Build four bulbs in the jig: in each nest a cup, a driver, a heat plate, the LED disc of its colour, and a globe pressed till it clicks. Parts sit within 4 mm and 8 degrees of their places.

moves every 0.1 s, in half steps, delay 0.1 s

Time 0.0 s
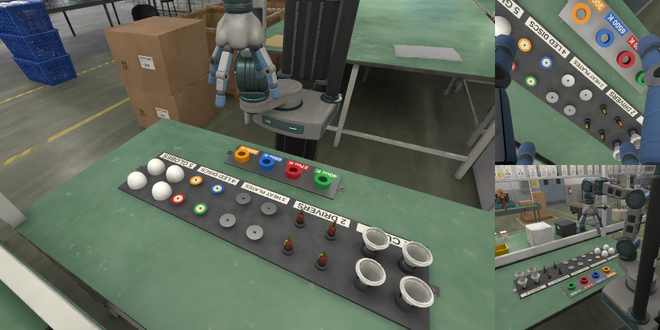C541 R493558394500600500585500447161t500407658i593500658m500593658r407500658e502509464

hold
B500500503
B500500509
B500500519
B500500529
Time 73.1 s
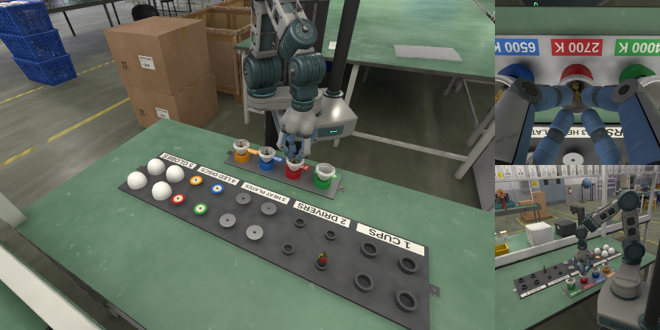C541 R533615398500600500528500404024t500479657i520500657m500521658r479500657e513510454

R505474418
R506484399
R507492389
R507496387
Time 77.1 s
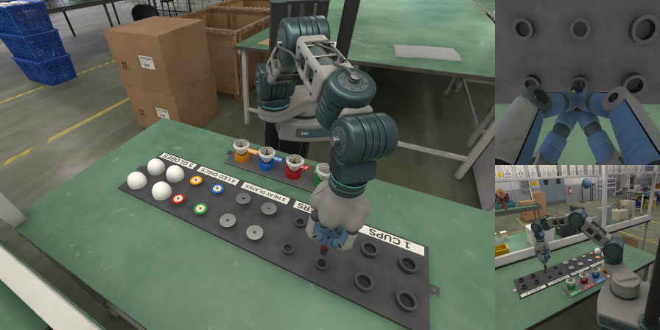C541 R539611324500600500528500404001t500490658i510500658m500509659r490500658e526531394

R525464596
R526472602t500509495i486500492m501485492r512500493
R526478602t500510495i484500491m501483491r514500492
R526482605t500511494i483500490m501482490r515500491
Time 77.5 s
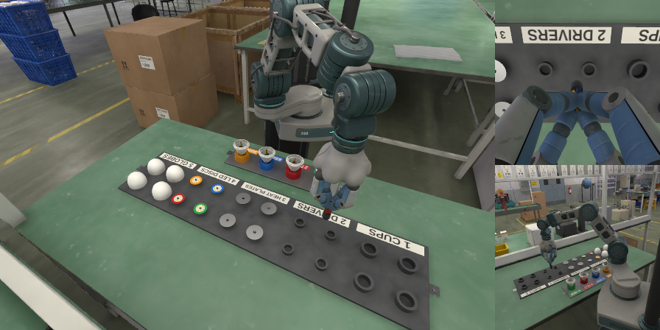C541 R543605342500600499528499404000t500490658i510500658m500509659r490500658e525522408

R526484605m501482489
R528488603m501482489
R528492603m501482489
R528496603
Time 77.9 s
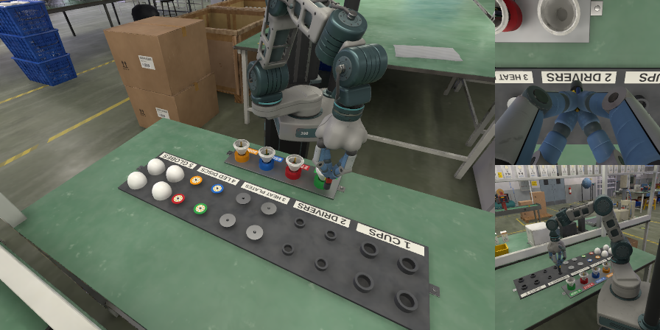C541 R549602364500600499528499404000t500490658i510500658m500509659r490500658e523514426

R525504600
R523516590
R516536560e499502530
R509552530
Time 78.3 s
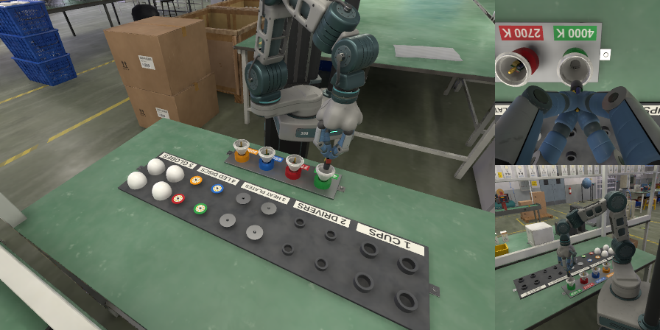C541 R554604384500600499528499404000t500490658i510500658m500509659r490500658e519511440

R504554512m501482490
R501546502m501482490
R500528500m501482490
Rt500509495i485500491m501484491r513500492
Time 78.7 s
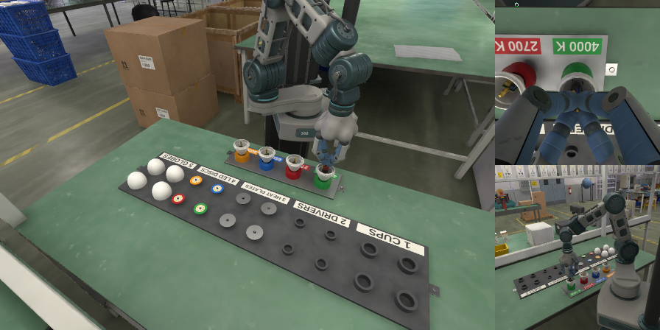C541 R555615386500600500528500404000t500490658i510500658m500509659r490500658e522512439

Rt500508496i486500493m502486492r511500494
Ri487500493m502487492
Rm502486492
R499504498m502486493
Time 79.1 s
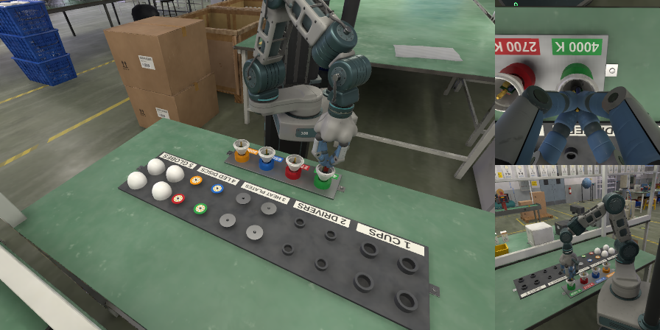C541 R555615386500600500528500404001t500490658i510500658m500509659r490500658e522512439

R499508498m502486493
R500510500m502486493
R500510500m502486492
R500510500m502486492
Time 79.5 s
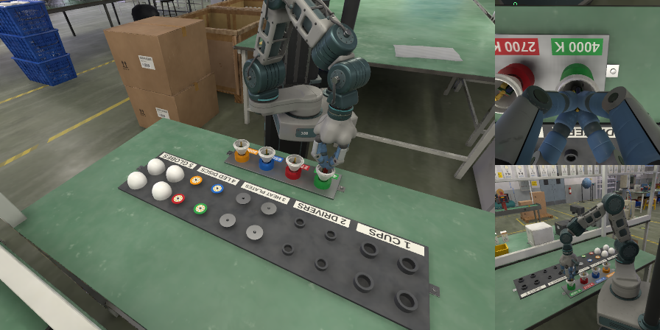C541 R555617386500600500528500404001t500490658i510500658m500509659r490500658e523513438

R500510500m502486492r511500494
R500510500m502486493
R500510500m502486493
R500510500m502486493
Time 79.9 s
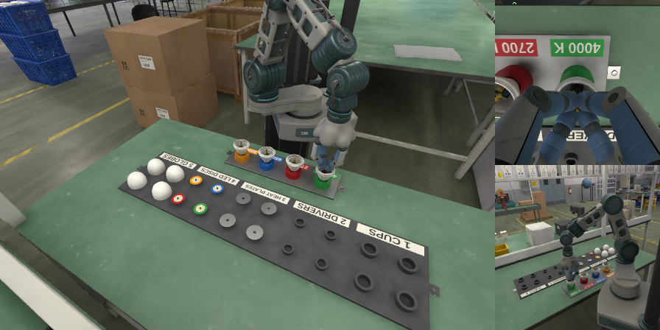C541 R555619386500600500528500404001t500490658i510500658m500509659r490500658e523513437

R500508500m502486492
R500508500m502486492
R500508500m502486492
R500506500m502486492
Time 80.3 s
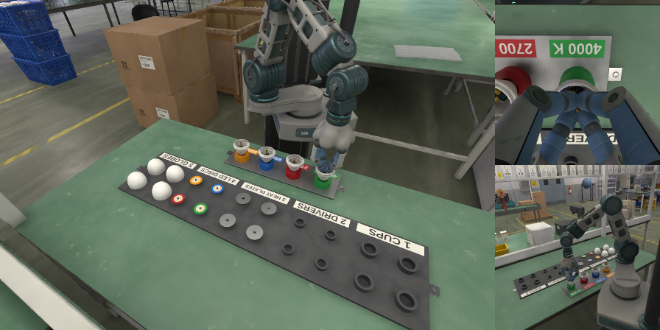C541 R555621386500600500528500404001t500490658i510500658m500509659r490500658e524514436

Rm502486492
Rm502486492
Rm502486492r510499494
Rt500506497i490500494m502490494r508500495
Rt500502499i496500498m501496498r503500498
R500496500t500499500i501500500m500501500r499500500
R500492500t500497500i503500500m500503500r497500500
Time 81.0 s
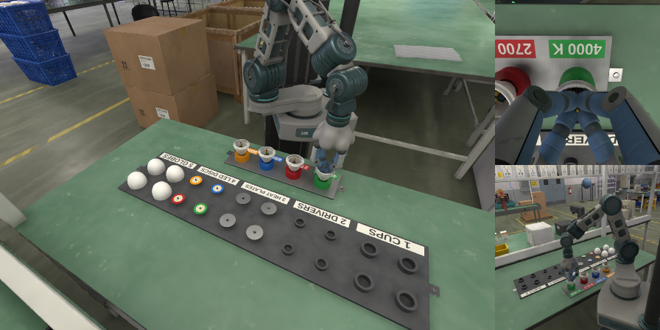C541 R555622386500600500528500404002t500490658i510500658m500510659r489500658e524514436

R500490500t500495500i505500500m500505500r495500500
R500484500t500487500i513500499m500514499r488500500
R500476500t500490500i511500499m500511499r491500500
R500470500t500495500i507500500m500507499
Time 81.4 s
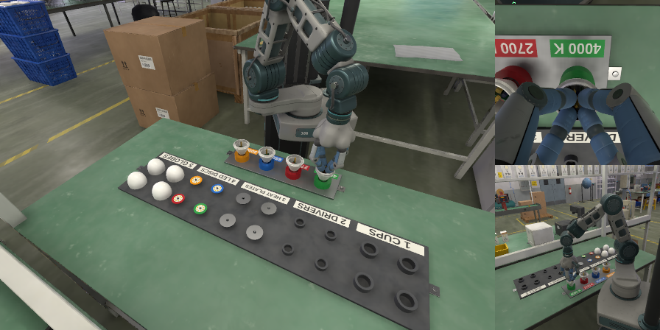C541 R555619386500600500528500404015t500483658i516500658m500516659r484500658e523513437

R500470500i502500500
R500480500
hold
hold
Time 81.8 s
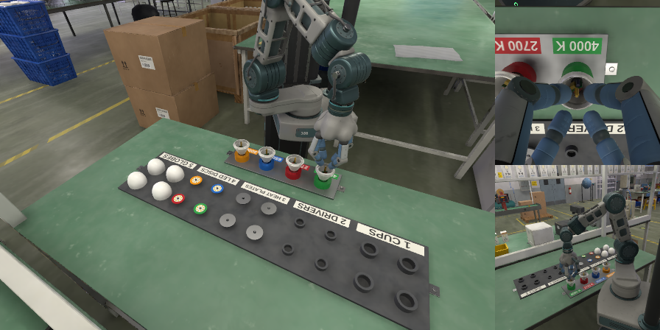C541 R554614386500600500528500404027t500478658i523500658m500523658r478500658e521512439

hold
hold
hold
R501500502
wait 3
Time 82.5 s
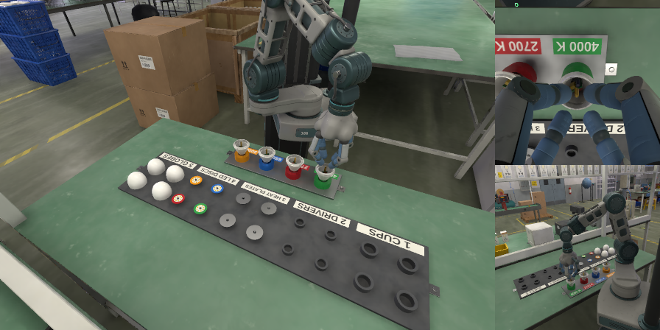C541 R555614386500600500528500404027t500478658i523500658m500523658r478500658e521512439

R491486494t500489500i511500500m500511500r489500500
R479474488t500487500i513500500m500513500r487500500
R454478474
R432490460
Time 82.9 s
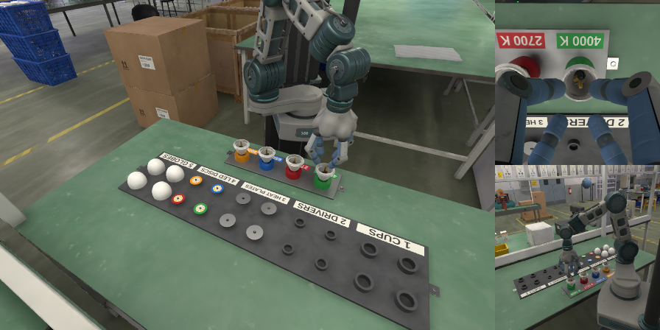C541 R551610385500600500528500404047t500467658i533500658m500533658r468500658e520511440

R418504451
R414514449
R414522449
R415526450
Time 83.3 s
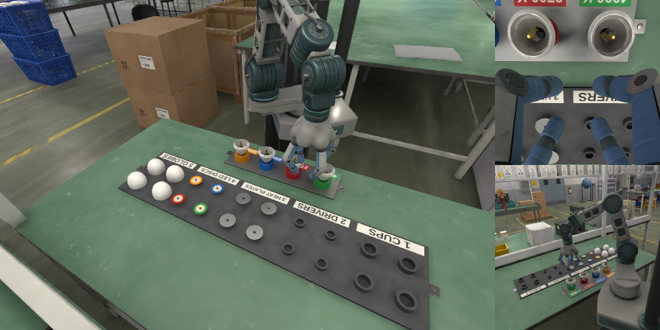C541 R532612373500600500528500404052t500465658i536500658m500536658r465500658e516513435

R415530450
R418534451e478526456
R426542455e477534455
R437550464
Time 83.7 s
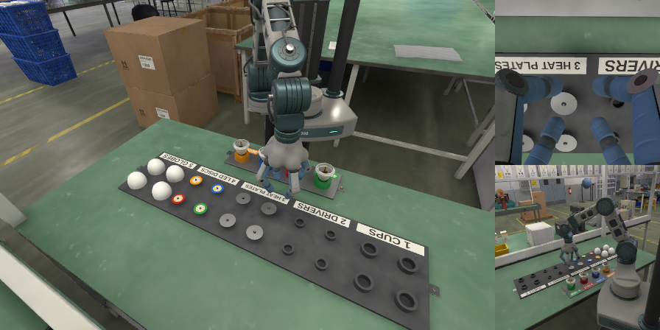C541 R515620363500600501528500404052t500465658i536500658m500536658r465500658e511519425

R459548478
R482540488
R496522495
R500508500
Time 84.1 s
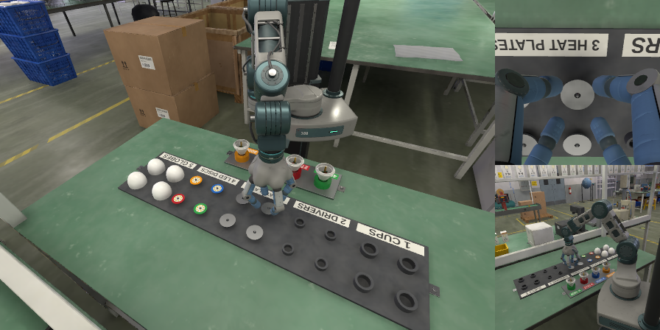C541 R509628359500600500528500404052t500465658i536500658m500536658r465500658e509522420

hold
hold
R500512500t500506500i494500500m500494500r506500500
R500522500
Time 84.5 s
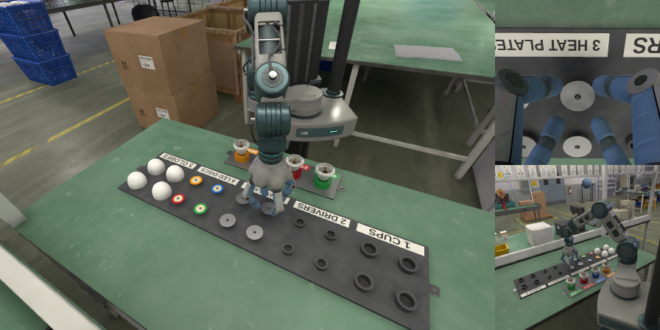C541 R509628359500600500528500404052t500465658i536500658m500536658r465500658e509523419

R500524500t500506500i494500500m500494500r506500500
R500518500t500506500i494500500m500494500r506500500
R500510500t500506500i494500500m500494500r506500500
R500504500t500506500i494500500m500494500r506500500
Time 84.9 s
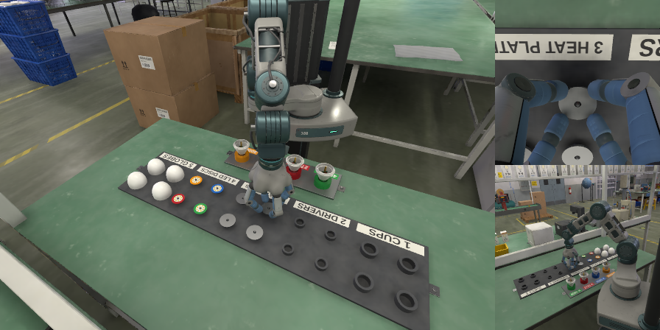C541 R509633359500600500528500404036t500474658i528500658m500528658r473500658e509524417

Rt500503498i496500498m500496498r504500498
Rt500506497i491500496m500491496r509500496
Ri492500496
Rt500506498i492500497m500491497r508500497
Ri494500498m500493498r507500498
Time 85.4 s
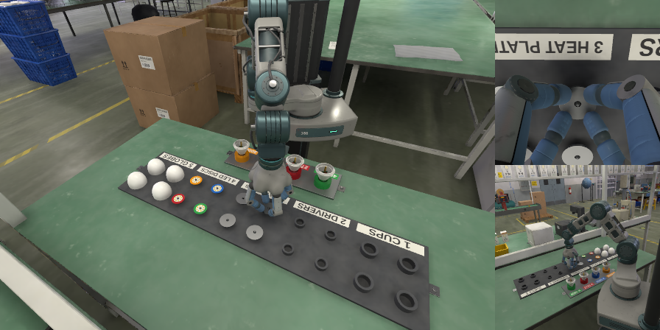C541 R509632359500600500528500404024t500479656i522500656m500522656r478500656e509524417

Rt500505498i493500497m500492497r508500497
Ri491500496m500491496r509500496
Rt500506497i490500495m500490495r510500495
Rt500507497i489500495m500489495r511500495
Ri488500495m500488495r512500495
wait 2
R500500500
R500494500
R500486500
R501476502
R504470502t500504498i493500496m500492496r508500496
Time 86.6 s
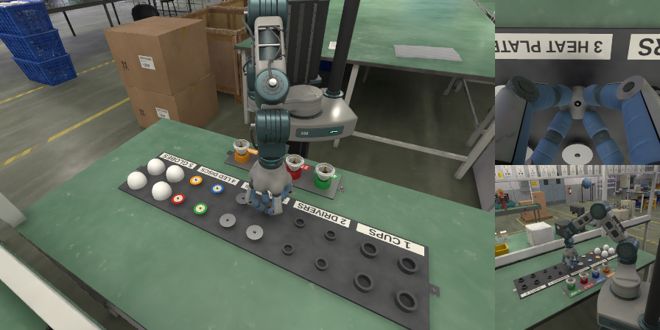C541 R509630359500600500528500404024t500479656i522500656m500522656r478500656e509523419

R508464504
R527456517
R548450529i493500497
R572452542
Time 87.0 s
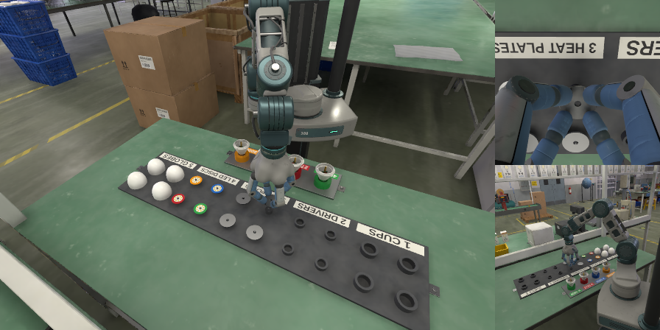C541 R511623361500600500528500404024t500479656i522500656m500522656r478500656e510520423

R584460548t500506498i491500497m500491496r509500496
R590466553i490500496m500490496r510500496
R591472555t500507497i489500495m500489495r511500495
R591476555i488500494m500488494r512500494
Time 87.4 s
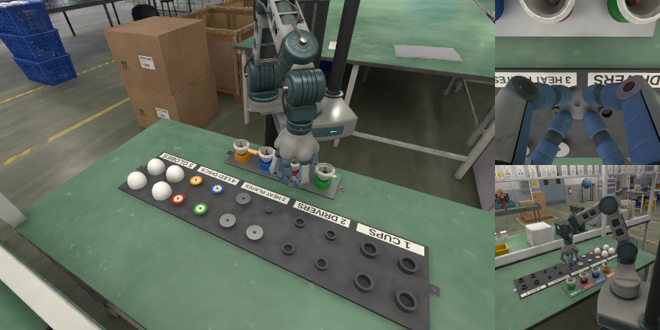C541 R528614371500600499528499404024t500479656i522500656m500522656r478500656e515514433

R590482553
R586496551
R577508545e520502510
R552524531
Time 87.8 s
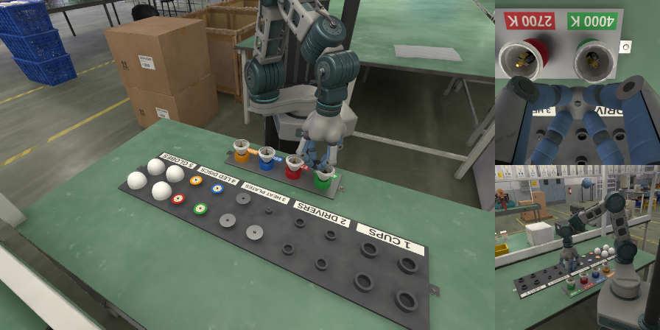C541 R549611384499600499528500404024t500479656i522500656m500522656r478500656e520511440

R524530517
R508524504
hold
R500500500
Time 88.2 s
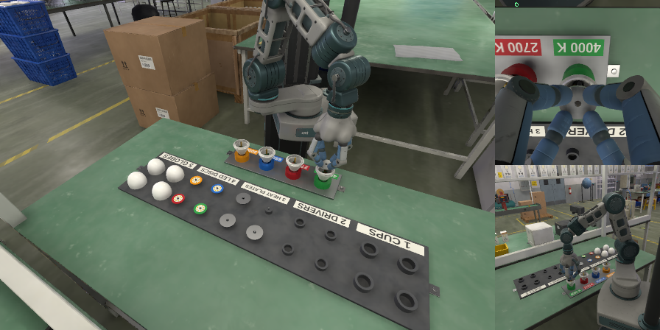C541 R554616387500600500528500404024t500479656i522500656m500522656r478500656e522512439

hold
hold
hold
R500502500
R499506498
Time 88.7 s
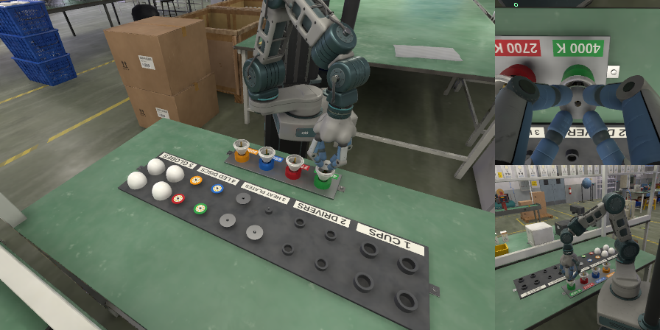C541 R554616387500600500528500404024t500479656i522500656m500522656r478500656e522512439

R499508498
R499510498
R500510500
R500508500
